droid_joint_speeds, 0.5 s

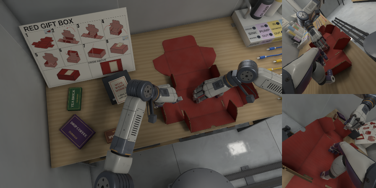R joints 48 29 -63 86 81 -63 -49, 510 -36 16, 1 1 -100, -1 100 1, 81, tips 15 -2 124, 20 92 125, 3 95 125, -13 95 121, -28 95 107. L joints 36 38 -36 93 83 -81 -58, 509 165 71, 1 -4 -100, 0 100 -4, 23, tips 16 -23 104, 16 -77 107, 6 -44 74, -10 -40 66, -21 -39 59. Torso joints 676. Base. Camera 250 339 921, 36 -9 -93, -23 -97 0

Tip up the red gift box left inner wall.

[0.00, 0.01, 0.00, 0.02, -0.01, 0.00, 0.01, 0.18, 0.000, 0.000, 0.000, 0.000, 0.000, 0.000, 0.000, 0.000, 0.000, 0.000, 0.000, 0.000, 0.000, 0.000, 0.000, -0.22, -0.15, 0.22, -0.16, 0.40, 0.16, -0.37, 0.70, 0.002, 0.009, 0.003, 0.000, 0.000, 0.000, 0.000, 0.000, 0.000, 0.000, 0.000, 0.000, 0.000, 0.000, 0.000, 0.001, 0.000, 0.000, -0.002]
